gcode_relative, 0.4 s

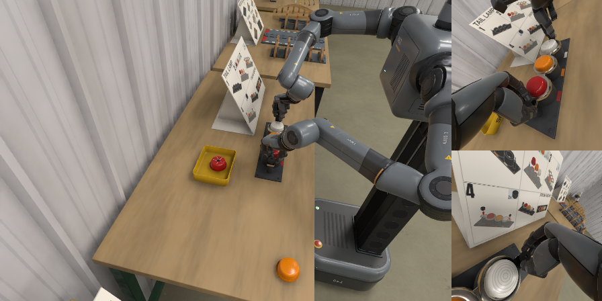R 471 -49 76, 1 1 -100, 43 -90 0, 16, tips 12 30 123, 25 62 124, 6 64 124, -14 42 57. L 466 217 73, 0 0 -100, -71 70 0, 15, tips 24 -32 122, 25 -60 123, 6 -68 124, -14 -43 56. Base. Camera 487 960 767, 15 -72 -68, -97 -23 3

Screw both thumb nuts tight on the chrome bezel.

T1 G91 G1 X0.0 Y0.0 Z0.0 A0.0 B0.0 C0.0 S1.3
T1 M100 (thumb) 1.3 -0.4 -0.6
T2 G91 G1 X0.0 Y0.0 Z0.0 A0.0 B0.0 C0.0 S34.7
T2 M100 (thumb) -6.8 11.6 1.4
T2 M100 (index) 1.5 -12.6 1.7
T2 M100 (middle) 0.0 -2.2 -0.1
T2 M100 (ring) 0.0 2.8 8.2
